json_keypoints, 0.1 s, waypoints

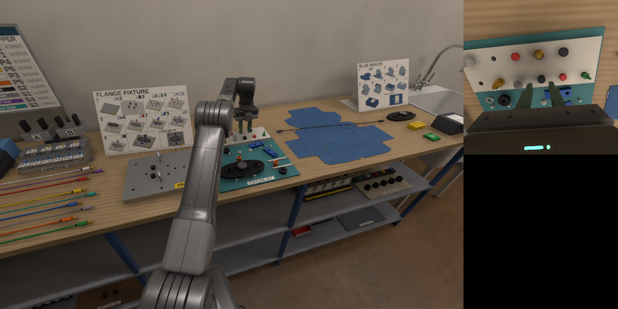R 645 -482 79, 0 0 -100, -18 -98 0, 32. Camera -90 -42 627, 69 -34 -64, -45 -89 0
{"arm": {"points": [645.3, -482.4, 198.9, 650.0, -456.2, 79.0, 640.7, -507.8, 78.9]}}

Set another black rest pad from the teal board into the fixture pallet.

{"arm": {"points": [645.9, -484.8, 191.0, 651.1, -459.2, 71.0, 641.8, -510.8, 71.1]}}
